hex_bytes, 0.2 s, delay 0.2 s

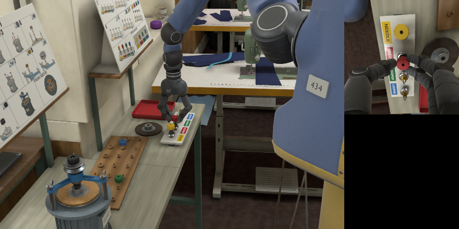R -20 856 1728, 0 100 1, -94 0 34, 21, tips 0 -22 176, 15 22 177, -15 20 177. Base. Camera 936, -2 44 90, 100 4 0

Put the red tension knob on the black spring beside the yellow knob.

7F38097FA7F8806342D19800800800800814800800800800800800800
